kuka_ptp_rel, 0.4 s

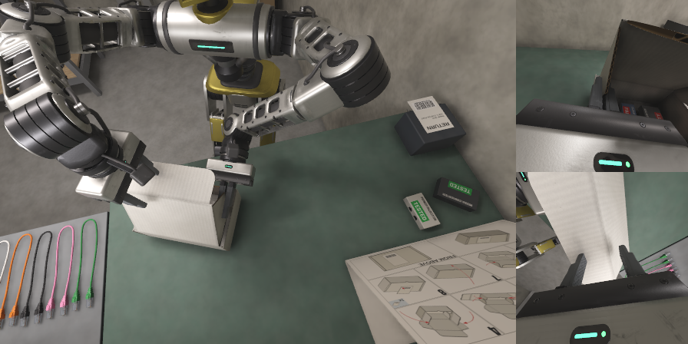R joints 123 6 -108 58 -55 96 -42, 505 -32 226, 0 1 -100, 100 1 0, 60. L joints 119 23 -135 129 -164 83 130, 509 106 119, 97 -1 -25, -1 -100 -1, 2. Torso joints 354. Base. Camera 612 254 641, -38 -15 -91, -19 98 -8

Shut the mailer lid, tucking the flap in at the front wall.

R: PTP_REL {A1 -2.42, A2 0.38, A3 -1.06, A4 2.22, A5 -1.82, A6 -3.14, A7 0.90}
R: GRIP(56.2)
L: GRIP(0.0)
